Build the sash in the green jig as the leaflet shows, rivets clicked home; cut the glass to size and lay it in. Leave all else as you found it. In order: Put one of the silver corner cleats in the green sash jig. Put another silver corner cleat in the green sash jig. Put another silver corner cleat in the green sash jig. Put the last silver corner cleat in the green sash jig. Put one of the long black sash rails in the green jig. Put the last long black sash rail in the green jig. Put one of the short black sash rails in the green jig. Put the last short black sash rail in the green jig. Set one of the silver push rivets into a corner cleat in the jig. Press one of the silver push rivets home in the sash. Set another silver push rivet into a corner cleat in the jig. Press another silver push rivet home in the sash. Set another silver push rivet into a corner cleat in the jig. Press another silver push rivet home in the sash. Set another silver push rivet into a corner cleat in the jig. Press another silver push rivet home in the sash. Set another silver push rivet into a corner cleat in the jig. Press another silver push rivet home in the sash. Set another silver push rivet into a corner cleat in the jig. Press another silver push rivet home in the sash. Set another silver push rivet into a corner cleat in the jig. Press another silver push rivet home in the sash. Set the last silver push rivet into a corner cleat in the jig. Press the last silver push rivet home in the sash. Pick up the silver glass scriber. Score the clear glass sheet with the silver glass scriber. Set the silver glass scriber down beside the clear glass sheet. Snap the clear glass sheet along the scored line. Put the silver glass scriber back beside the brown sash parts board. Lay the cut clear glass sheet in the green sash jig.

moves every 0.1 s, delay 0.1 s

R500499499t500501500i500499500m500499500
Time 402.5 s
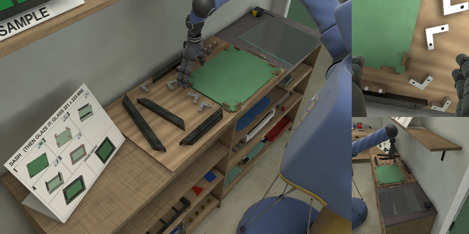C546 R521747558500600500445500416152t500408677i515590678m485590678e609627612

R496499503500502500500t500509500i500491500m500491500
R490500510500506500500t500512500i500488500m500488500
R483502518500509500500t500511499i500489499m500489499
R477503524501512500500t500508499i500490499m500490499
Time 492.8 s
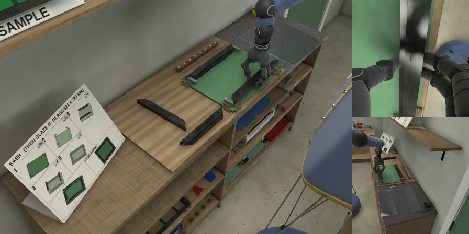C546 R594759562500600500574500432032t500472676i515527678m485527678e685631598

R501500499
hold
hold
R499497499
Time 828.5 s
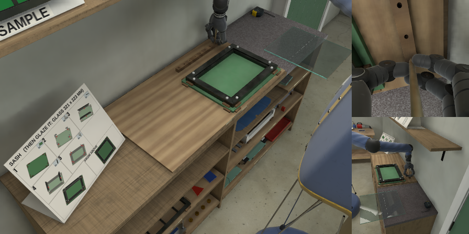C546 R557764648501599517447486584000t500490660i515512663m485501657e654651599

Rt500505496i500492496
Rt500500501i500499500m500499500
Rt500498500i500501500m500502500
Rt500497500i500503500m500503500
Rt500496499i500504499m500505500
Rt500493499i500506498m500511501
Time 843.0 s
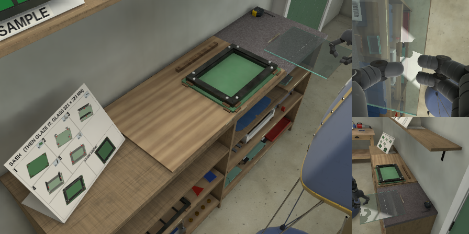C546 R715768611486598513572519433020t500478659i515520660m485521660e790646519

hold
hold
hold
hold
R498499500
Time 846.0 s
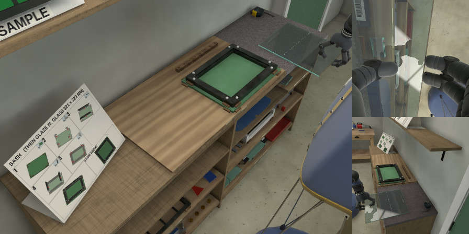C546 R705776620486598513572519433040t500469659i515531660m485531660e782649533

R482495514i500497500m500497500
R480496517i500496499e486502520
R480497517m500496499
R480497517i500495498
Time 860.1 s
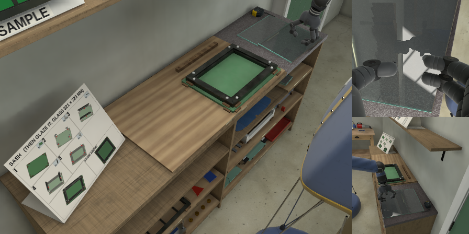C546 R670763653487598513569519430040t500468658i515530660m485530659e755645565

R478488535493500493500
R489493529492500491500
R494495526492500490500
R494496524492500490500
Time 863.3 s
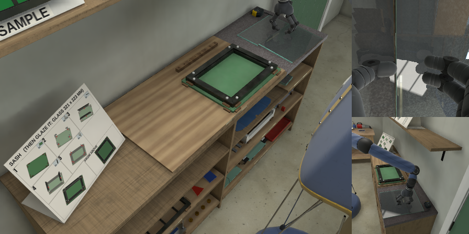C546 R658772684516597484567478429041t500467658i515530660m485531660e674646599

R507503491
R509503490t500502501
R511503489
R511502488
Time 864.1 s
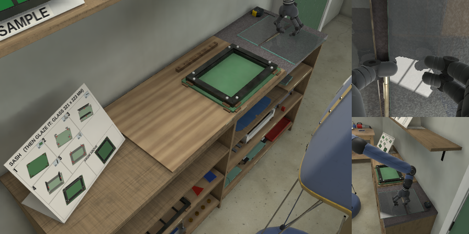C546 R665773677516598485567478429038t500470658i515530660m485531660e689643597

R516501483
R512501487
R507502492t500499501
R504502495
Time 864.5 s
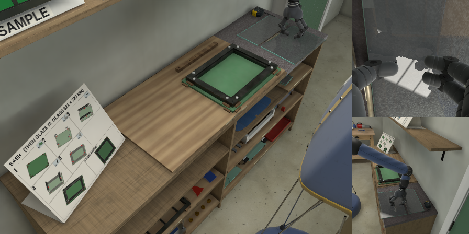C546 R669772673516598485567478429039t500469659i515530660m485531660e697642596

hold
hold
R502494498
R500488500499500499500t500499501
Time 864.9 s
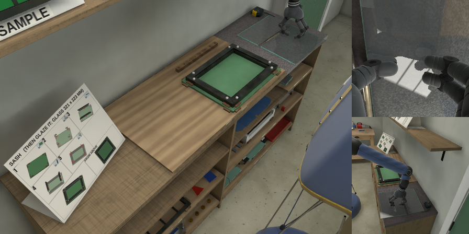C546 R669772673516597484567477429040t500469659i515530660m485531660e697641595

R492489507502500502500t500499500e488497503
R486494513504500504500t500500499
R484498516505501505500t500500499
R485502515506501505500
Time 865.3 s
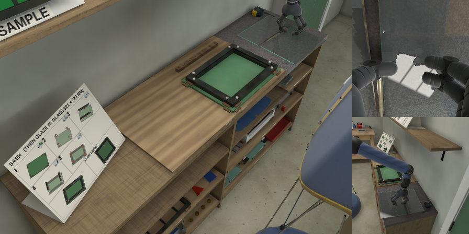C546 R664770678511599489568484428040t500468659i515530660m485531660e695640596

R490505509504500504500
R496508503502500502500
R499508500
R500505498
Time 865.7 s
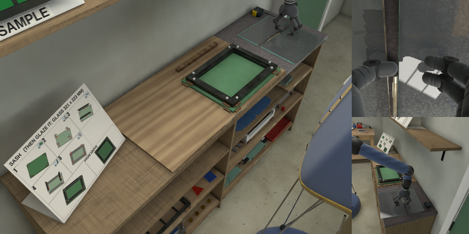C546 R661774682508599492568489427039t500469658i515530660m485531660e694642596

hold
R501501497
hold
Rt500498502
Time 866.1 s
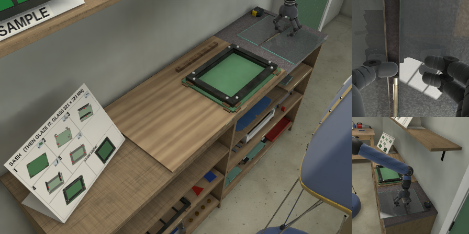C546 R661774682507599493568490427039t500469657i515530660m485531660e695642596

hold
R503500495
R505500493
R506501492t500498502
R507500492t500498502
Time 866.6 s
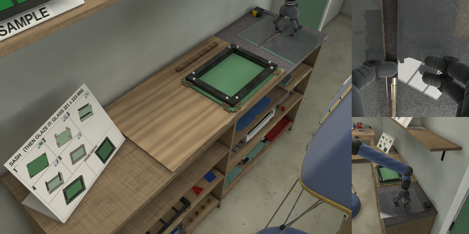C546 R662774681507600493568490427040t500468658i515530660m485531660e698641595

R510501489
R513501486
R514500485t500503500
R514499486
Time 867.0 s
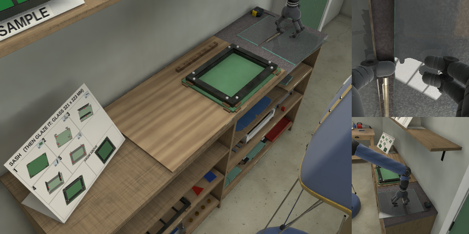C546 R665774677507600493568490427044t500465660i515530660m485531660e705641593

R511499487t500504500
R509499489t500504499
Rt500504499
R503499496t500504499
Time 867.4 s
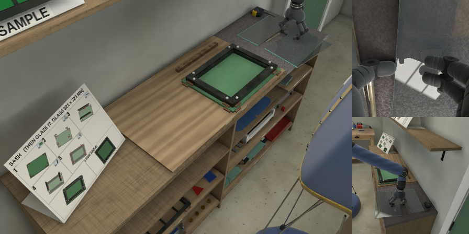C546 R669774673507599493568490427042t500466660i515530660m485531660e709640592

Rt500504499
hold
R501497497t500503499i500496501m500496500
R498490499501500500500t500501499i500497500m500497500
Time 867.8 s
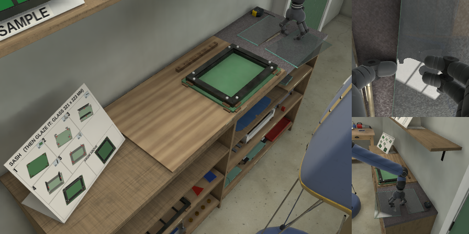C546 R669774673508599493568489427040t500468659i515530660m485531660e709640592

R491482500502500501500t500506497i500497498m500496498
R477482496504501504500t500513494i500491496m500491496
R463485492507501507500t500519491i500486494m500486494
R457488490509501508500t500501502i500497502m500497502
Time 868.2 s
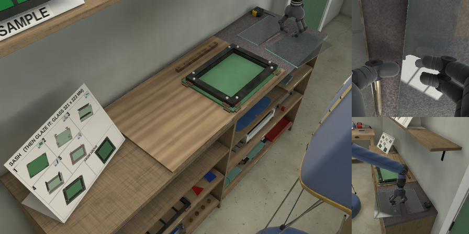C546 R662769673504600497567496426023t500477655i515523657m485523658e715639590

R458489490509501508500t500496505i500500503m500500503
R463490491507501508500t500493505m500502503
R472492493506501507500t500506498i500494498m500494498
R480494495504500505500t500502499i500498500m500498500
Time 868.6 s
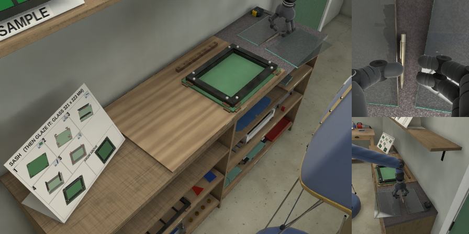C546 R644765670493599510566512426021t500477658i515520659m485520659e720639587

R489496496503500503500t500500501i500501501m500501501
R495497497
hold
R500498498500500501500
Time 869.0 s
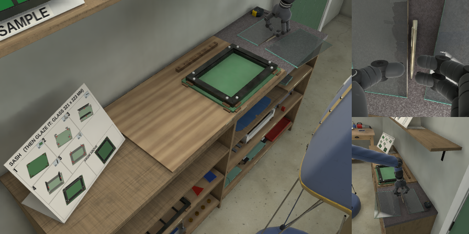C546 R639764669490599514565517426018t500479658i515520660m485519660e721639587

hold
R501500498
R501508499
R500517499500499500500
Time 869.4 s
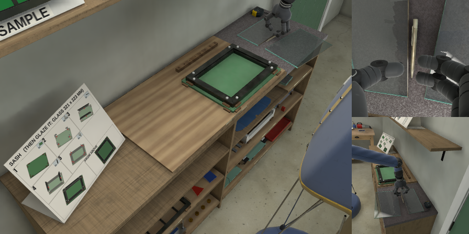C546 R639765669489598514565517426019t500479658i515520660m485520660e721639587

R499520498
R500517498
R500512499500500501500
R501507498
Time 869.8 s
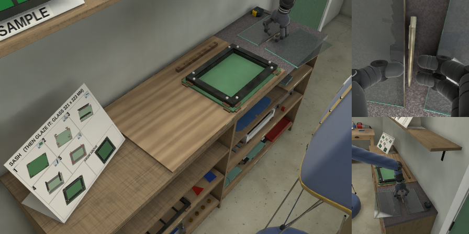C546 R639773669489599513566517427019t500479658i515520660m485520660e718640588

R501502498
Rm500502501e494499504
R500502499i500502501
hold
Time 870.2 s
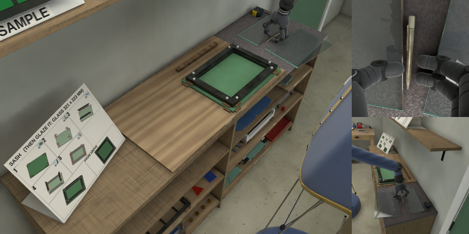C546 R639774669489599512566516427018t500479658i515519659m485519659e717640589

hold
R501502498500500500500t500504500i500497501m500498501
R501502498500500499500t500505500i500496501m500496501
R501501498500500499500i500496501
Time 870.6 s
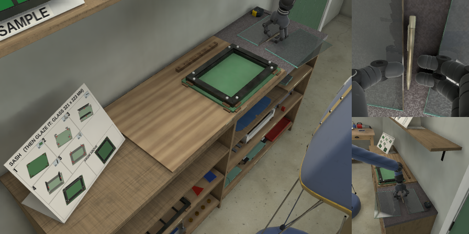C546 R639774669490599511566515427016t500480658i515519660m485519659e715640589

R501501498499500499500t500504500i500495500m500496500
Ri500495500m500495500
R500499499t500503500i500495500
R500495499t500503500i500495500m500496500
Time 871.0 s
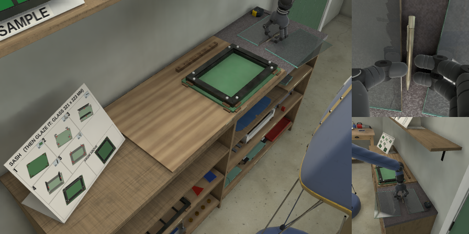C546 R640775669492599509567512426007t500485658i515514660m485514660e714640590

R500489498501501501500t500504500i500495500m500495500
R498482495501504501500t500504500i500495500m500495500
R495478492501507500500t500504500m500495500
R492475490500510500500t500500499i500499500m500499500
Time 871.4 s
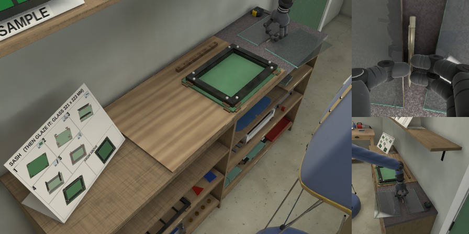C546 R639770668492599510563513424000t500489659i515508660m485509660e717639589

R491474489500512500500t500503498i500497498m500498499
R493479491500510500500t500506496i500495497m500496497
R496487494500506500500t500508496i500493497m500494497
R498493497499503500500t500506497
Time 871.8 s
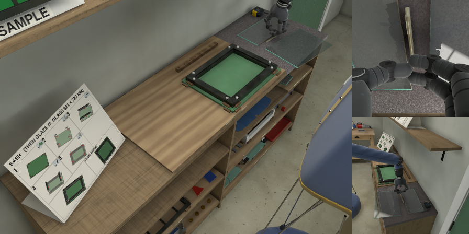C546 R636761665493599512552514416000t500492657i515506659m485506659e719638588

Rt500502499i500497499m500498499
Rt500499501i500501500m500501501
Rt500499501
hold
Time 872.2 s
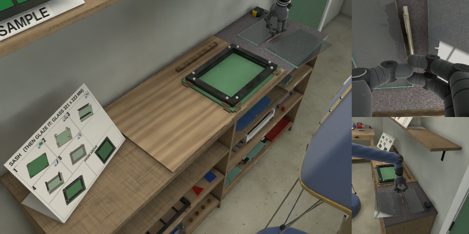C546 R635760664493599511550513414000t500492657i515506659m485506659e719638588

R501499499500499499500
R505505503498494497500t500497500i500502500m500502500
R509511508495488495500t500492501i500508501m500508501
R511515510493487495500t500489502i500511501m500511501
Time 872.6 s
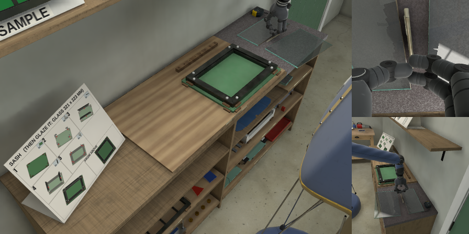C546 R638763666496600507558508419000t500489658i515508659m485509660e714638590

R510516509494488496500t500491501i500510501
R507516505497492497500i500506500
R503514500
R501511498e487502505
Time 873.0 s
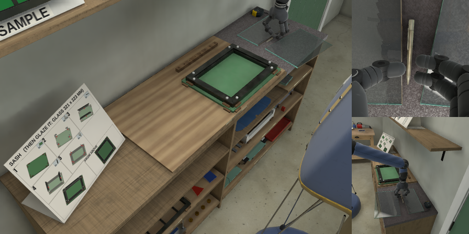C546 R641771669500600500568500426015t500481659i515518660m485517661e706640593

R500508498500500500500
R501505497
R503504497
R503502497
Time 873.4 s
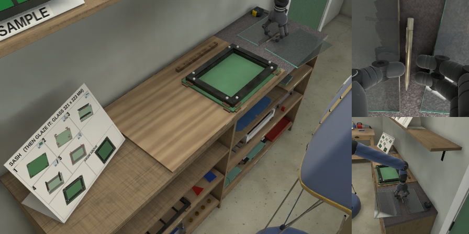C546 R641774669500600500568500426015t500480658i515518660m485517661e704640593

R503501495
R504502494
R504503495
R503502496
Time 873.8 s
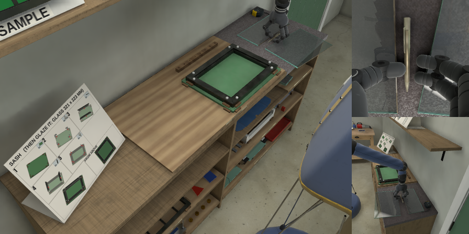C546 R642775667500600500568500426014t500481657i515518660m485516660e706640593

Rt500499502m500502500
hold
Rm500503501
Rt500503502i500496501m500497501
Rt500504501
Rt500504501i500495500m500496501
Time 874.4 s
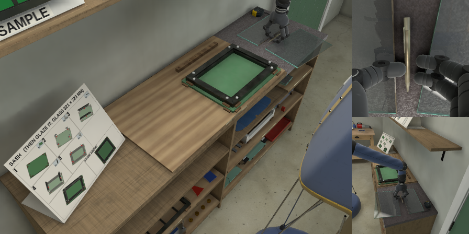C546 R642775667500600500568500426012t500482658i515517660m485517659e706640593

Rt500504500i500495500m500496501
Rt500498500i500495500m500499501
Ri500495500m500501500
Rt500501500i500499500m500499500
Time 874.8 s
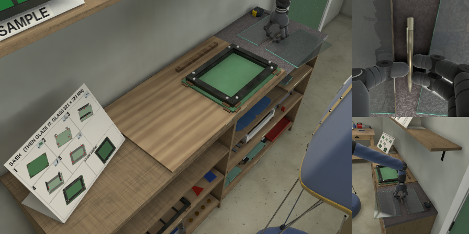C546 R642775667500600500568500426004t500486658i515511660m485513660e706640593

Rt500504499i500500499m500499500
R501500498
R501496498i500499499m500498500
R500490498i500498499
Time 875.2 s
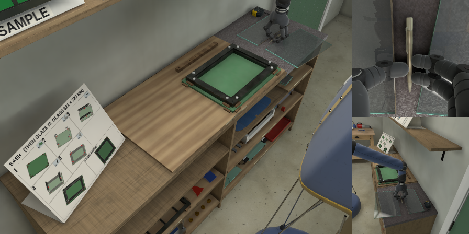C546 R642775667500600500568500426003t500486658i515511660m485512659e706640593

R498485496500503500500i500497499
R496480494500506500500t500503498i500496498m500498499
R493474490500510500500t500504498
R491471488500513500500m500497499
